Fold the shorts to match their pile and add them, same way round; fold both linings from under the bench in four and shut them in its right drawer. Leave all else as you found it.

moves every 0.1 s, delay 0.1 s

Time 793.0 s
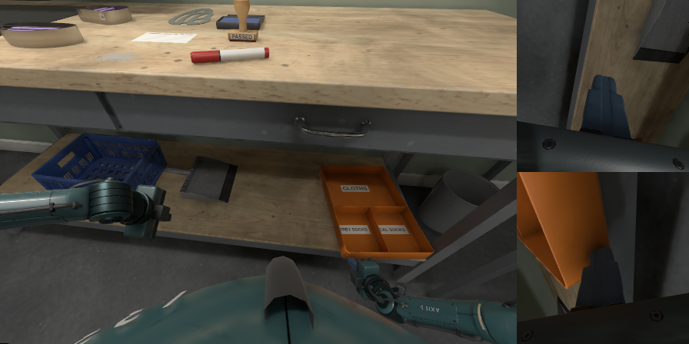C545 R582690328494561579504579439000e606590259 L436624328504591542509458590000e372548273 E506546

R499499510
R500499511
R501500511e495499508
R500500511
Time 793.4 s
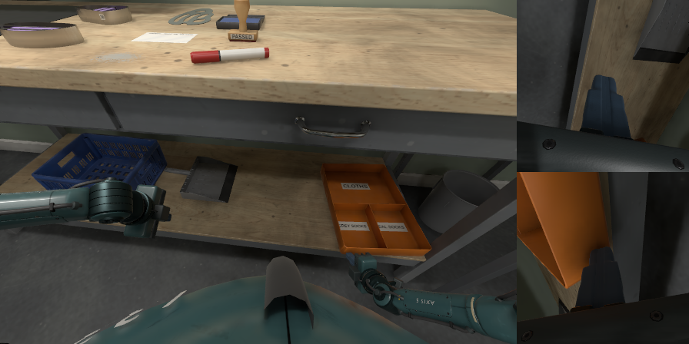C545 R582690332494561579504579439000e604590262 L436623328504591542509458590000e372548273 E506546

R500500510
R500500510
R500500510
R499500510
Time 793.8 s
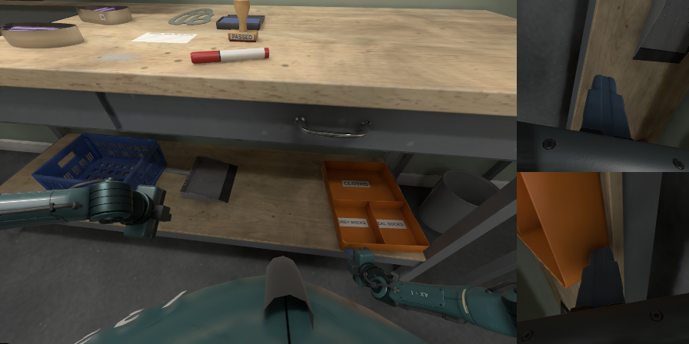C545 R582690337494561579504579439000e602590264 L436624328504591542509458590000e372548273 E506546

R500500510
R500500510
R500500509
R499500506
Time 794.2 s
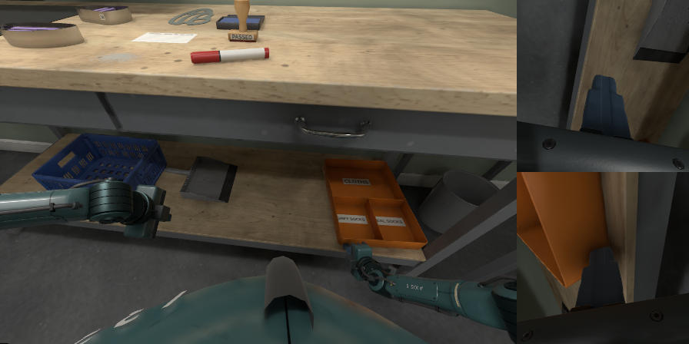C545 R582690341494561579504579439000e600591266 L436624328504591542509458590000e372548273 E506546

R500500502
hold
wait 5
R500498493
R501495486
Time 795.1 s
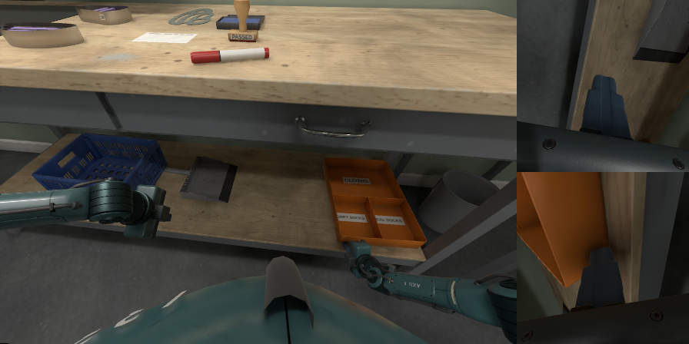C545 R582690342494561579504579439000e600591265 L436624328504591542509458590000e372548273 E506546

R502493483
R501492483500500500540 L500500500500500500540
R502488482500500500540 L500500500500500500540
R505482482500500500540 L500500500500500500540
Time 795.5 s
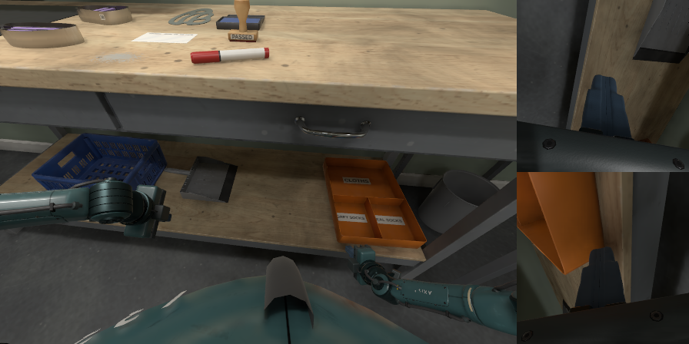C545 R582687334494561579504579439007e607587261 L436624328504591542509458590007e372548273 E506546

R506479483500500500540e521481492 L500500500500500500540
R505479483500500500540 L500500500500500500540
R505480483500500500540 L500500500500500500540
R506479483500499500540 L500500500500500500540
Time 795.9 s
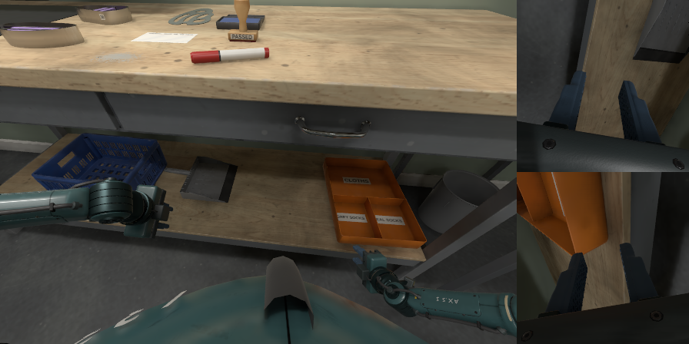C545 R585678327495561579504579439043e616579257 L436624328504591542509458590043e372548273 E506546

R505472487500499500540 L500500500500500500540
R505466490500500500540 L500500500500500500540
R505464491500500500540 L500500500500500500540
R505466492500500500535 L500500500500500500535
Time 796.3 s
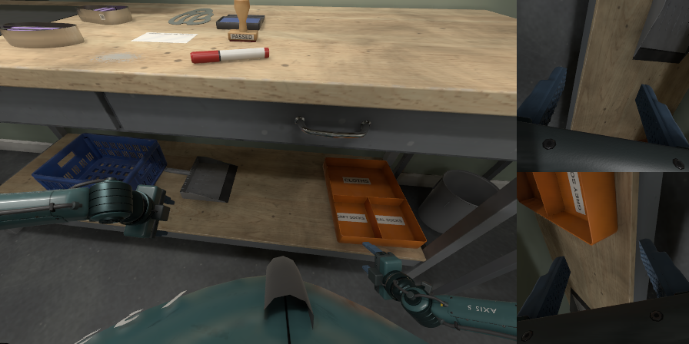C545 R587665321494562579505579439079e624568250 L436624328504591542509457590079e372548273 E506546

R503479496e509482493
R501493499
hold
hold
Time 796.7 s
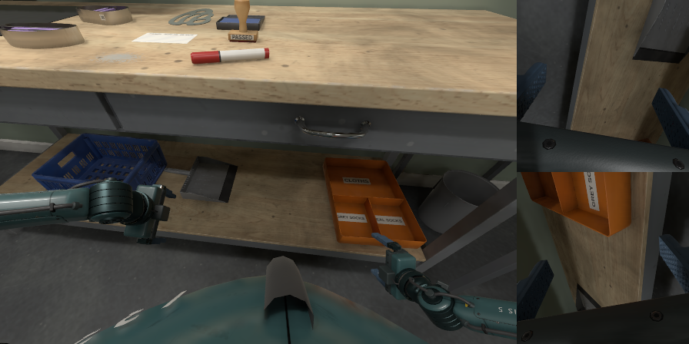C545 R588657319494562578505579438110e626564248 L436624328504591542509457590110e372548273 E506546

hold
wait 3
L499500499
hold
L500500500
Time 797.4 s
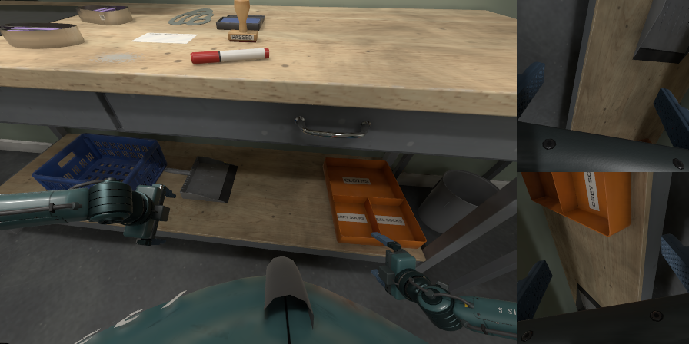C545 R588657319494562579505579439110e626564248 L436624328504590542509457590110e371548273 E506546

hold
B496500500
B484500500
B468500500
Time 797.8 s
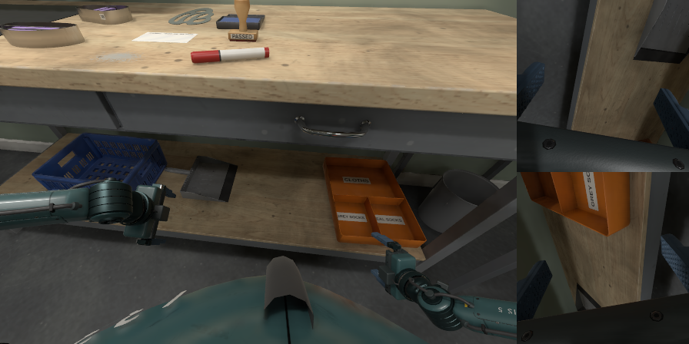C546 R588658319494562578505579438110e626564248 L436624328504591542509458590110e371548272 E506546

B455500501
B448499501
B449499501
B457499500
